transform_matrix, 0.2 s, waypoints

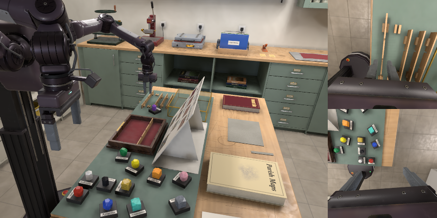R 389 -475 345, 0 0 -100, 0 -100 0, 110. L 456 446 76, 0 0 -100, 99 -16 0, 24. Base. Camera 668 -970 673, -7 89 -45, 100 9 2
right matrix: 1.000 0.000 -0.003 0.389 0.000 -1.000 0.002 -0.475 -0.003 -0.002 -1.000 0.345; gripper: 0.110
left matrix: 0.157 0.988 0.002 0.456 0.988 -0.157 0.005 0.446 0.005 0.002 -1.000 0.076; gripper: 0.024
base: 0.000 0.000 0.000

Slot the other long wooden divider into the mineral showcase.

right matrix: 1.000 0.000 -0.001 0.389 0.000 -1.000 0.001 -0.475 -0.001 -0.001 -1.000 0.345
left matrix: 0.156 0.988 0.002 0.456 0.988 -0.156 0.006 0.446 0.006 0.001 -1.000 0.061
